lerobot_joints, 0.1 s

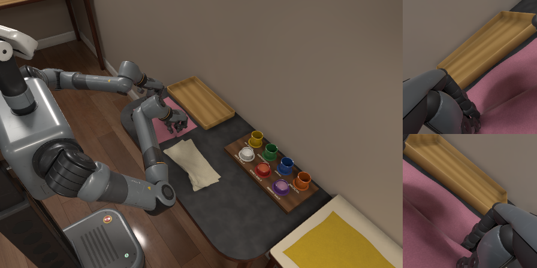R joints 39 24 -57 108 12 -91 70, 539 21 16, -1 1 -100, 100 0 -1, 8, tips 17 23 124, 24 48 124, 6 48 124, -13 40 67. L joints 20 53 -33 126 27 -79 54, 543 197 46, 0 0 -100, -100 0 0, 0, tips 18 -33 122, 23 -44 123, 6 -43 122, -14 -43 57. Torso joints 597. Base. Camera 78 -755 965, 42 53 -74, 82 -58 4
{"right_j1.pos": 38.7, "right_j2.pos": 24.0, "right_j3.pos": -57.1, "right_j4.pos": 108.2, "right_j5.pos": 12.0, "right_j6.pos": -90.8, "right_j7.pos": 69.7, "right_grip.pos": 9, "right_thumb_x.pos": 16.7, "right_thumb_y.pos": 23.2, "right_thumb_z.pos": 123.9, "right_index_x.pos": 23.6, "right_index_y.pos": 48.1, "right_index_z.pos": 124.1, "right_middle_x.pos": 5.6, "right_middle_y.pos": 48.0, "right_middle_z.pos": 124.4, "right_ring_x.pos": -13.1, "right_ring_y.pos": 40.2, "right_ring_z.pos": 66.5, "left_j1.pos": 19.9, "left_j2.pos": 53.4, "left_j3.pos": -33.3, "left_j4.pos": 125.7, "left_j5.pos": 26.8, "left_j6.pos": -79.5, "left_j7.pos": 54.5, "left_grip.pos": 0, "left_thumb_x.pos": 17.6, "left_thumb_y.pos": -32.7, "left_thumb_z.pos": 122.1, "left_index_x.pos": 23.2, "left_index_y.pos": -44.1, "left_index_z.pos": 122.7, "left_middle_x.pos": 5.6, "left_middle_y.pos": -42.6, "left_middle_z.pos": 122.5, "left_ring_x.pos": -13.5, "left_ring_y.pos": -42.6, "left_ring_z.pos": 56.5, "t1.pos": 596.8, "forward.pos": 0.0, "left.pos": 0.0, "turn_left.pos": 0.0}

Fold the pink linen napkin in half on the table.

{"right_j1.pos": 38.9, "right_j2.pos": 23.9, "right_j3.pos": -57.1, "right_j4.pos": 108.1, "right_j5.pos": 11.9, "right_j6.pos": -90.8, "right_j7.pos": 69.7, "right_grip.pos": 0, "right_thumb_x.pos": 17.7, "right_thumb_y.pos": 41.5, "right_thumb_z.pos": 120.3, "right_index_x.pos": 23.6, "right_index_y.pos": 42.5, "right_index_z.pos": 122.1, "right_middle_x.pos": 5.6, "right_middle_y.pos": 41.8, "right_middle_z.pos": 121.3, "right_ring_x.pos": -13.1, "right_ring_y.pos": 40.2, "right_ring_z.pos": 64.1, "left_j1.pos": 19.9, "left_j2.pos": 53.4, "left_j3.pos": -33.3, "left_j4.pos": 125.7, "left_j5.pos": 26.8, "left_j6.pos": -79.5, "left_j7.pos": 54.4, "left_grip.pos": 0, "left_thumb_x.pos": 18.3, "left_thumb_y.pos": -38.8, "left_thumb_z.pos": 120.3, "left_index_x.pos": 22.5, "left_index_y.pos": -41.1, "left_index_z.pos": 121.5, "left_middle_x.pos": 5.6, "left_middle_y.pos": -41.0, "left_middle_z.pos": 121.5, "left_ring_x.pos": -13.4, "left_ring_y.pos": -42.3, "left_ring_z.pos": 56.7, "t1.pos": 596.7, "forward.pos": 0.0, "left.pos": 0.0, "turn_left.pos": 0.0}
